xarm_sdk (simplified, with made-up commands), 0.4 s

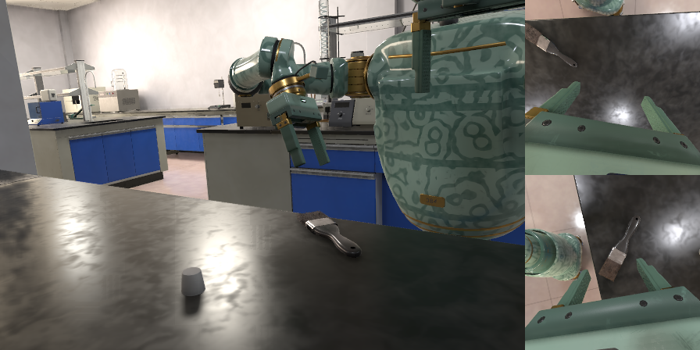R 480 -63 975, 3 44 -90, 95 25 16, 83. L 526 241 1101, 0 0 -100, 0 100 0, 110. Camera 1008 455 1105, -61 -77 -21, -77 63 -6
right.set_servo_cartesian([480.4, -63.2, 974.8, 170.1, -24.1, 108.9])
right.set_gripper_position(640)
left.set_servo_cartesian([526.1, 241.0, 1100.8, -180.0, -0.1, -179.9])
left.set_gripper_position(850)

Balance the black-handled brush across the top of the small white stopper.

right.set_servo_cartesian([488.0, -44.5, 943.4, 172.5, -30.2, 91.8])
right.set_gripper_position(617)
left.set_servo_cartesian([526.1, 240.8, 1100.9, -180.0, 0.0, -179.9])
